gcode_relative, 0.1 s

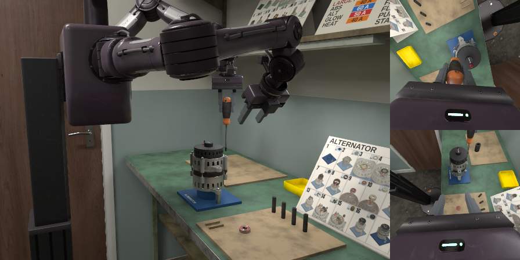R 432 -270 366, 0 71 -71, 100 0 0, 50. L 511 9 362, 0 0 -100, -88 47 0, 33. Base. Camera -87 -1055 494, 40 90 -17, 91 -40 0

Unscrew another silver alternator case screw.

T2 G91 G1 X-0.3 Y1.0 Z-1.5 A0.0 B0.0 C-10.6 S23.2
